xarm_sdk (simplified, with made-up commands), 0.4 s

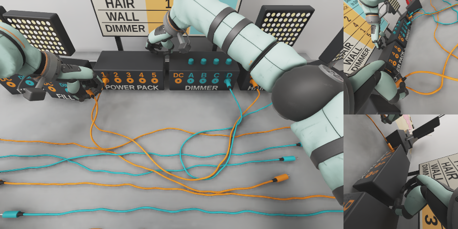R 734 34 894, 33 -10 -94, 27 96 0, 8, tips 14 25 90, 15 54 92, 6 37 63. L 560 217 874, 0 1 -100, -72 69 0, 0, tips 15 -30 89, 16 -47 91, 6 -38 53. Base. Head 0 34. Camera 245 1 1203, 61 0 -79, 0 -100 0
right.set_servo_cartesian([733.7, 34.0, 893.9, -179.8, 20.2, 164.3])
right.set_gripper_position(86)
right.move_thumb(14.3, 24.8, 90.3)
right.move_index(14.6, 54.3, 91.7)
right.move_middle(5.7, 36.8, 62.6)
left.set_servo_cartesian([559.9, 216.6, 874.2, 179.8, 0.3, -134.0])
left.set_gripper_position(5)
left.move_thumb(14.5, -29.5, 89.2)
left.move_index(15.8, -47.2, 91.1)
left.move_middle(5.6, -38.0, 52.9)
base.move(0.0, 0.0, 0.0)
head.move(-0.1, 33.9)

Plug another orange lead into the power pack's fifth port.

right.set_servo_cartesian([733.1, 34.4, 886.2, -180.1, 20.0, 164.1])
right.set_gripper_position(83)
right.move_thumb(14.7, 24.8, 90.3)
right.move_index(15.0, 54.1, 91.3)
right.move_middle(5.7, 36.9, 62.7)
left.set_servo_cartesian([587.8, 109.4, 878.3, 180.0, 0.2, -162.0])
left.set_gripper_position(0)
left.move_thumb(18.1, -48.6, 77.6)
left.move_index(19.6, -28.3, 77.7)
left.move_middle(5.6, -38.2, 52.9)
base.move(0.0, 0.2, 0.0)
head.move(-0.3, 33.8)
